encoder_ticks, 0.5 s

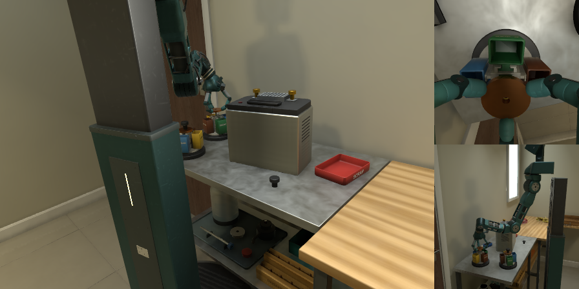R joints -28 20 90 -41 -105 -105, 474 130 125, 0 0 -100, -49 87 0, 50, tips 0 -34 141, 28 16 141, -28 16 141. Torso joints 771. Base. Camera -628 -611 470, 77 52 -36, 53 -84 -9
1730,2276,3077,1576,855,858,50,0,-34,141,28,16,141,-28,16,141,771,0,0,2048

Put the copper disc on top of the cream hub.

1730,2274,3072,1579,865,860,34,0,-31,141,26,13,140,-26,13,141,771,0,0,2048
